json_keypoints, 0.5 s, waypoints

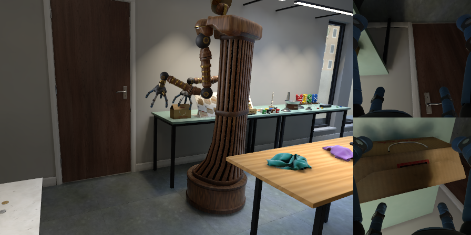R 529 -69 142, 22 24 -95, 91 30 28, 183, tips 0 -101 179, 101 0 179, 0 101 179, -101 0 179. L 535 325 220, 45 -12 -88, -31 91 -28, 195, tips 0 110 179, 110 0 179, 0 -110 179, -110 0 179. Base. Camera -1118 2056 557, 61 -76 -20, -77 -63 3
{"right": {"points": [502.7, -97.1, 255.2, 436.2, -98.8, 112.8, 621.2, -38.4, 170.3], "thumb": [0.0, -101.2, 178.8], "index": [101.1, 0.0, 179.1], "middle": [0.1, 101.4, 178.9], "ring": [-101.4, 0.1, 179.0]}, "left": {"points": [480.5, 339.6, 326.1, 501.2, 422.8, 189.5, 567.9, 227.2, 250.3], "thumb": [0.0, 109.8, 178.8], "index": [109.8, 0.0, 178.8], "middle": [-0.2, -110.1, 178.8], "ring": [-109.8, 0.0, 178.8]}, "base": [0.0, 0.0, 0.000]}

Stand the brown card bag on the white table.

{"right": {"points": [502.1, -97.6, 193.3, 444.4, -96.4, 53.5, 612.2, -41.6, 106.0], "thumb": [0.0, -91.3, 180.3], "index": [87.2, 0.0, 181.5], "middle": [0.1, 87.3, 181.4], "ring": [-87.3, 0.1, 181.4]}, "left": {"points": [481.4, 339.6, 325.3, 501.9, 423.0, 188.9, 568.4, 227.2, 249.1], "index": [109.9, 0.0, 178.8], "middle": [-0.3, -109.7, 178.9], "ring": [-109.9, 0.0, 178.8]}, "base": [0.0, -0.1, 0.000]}
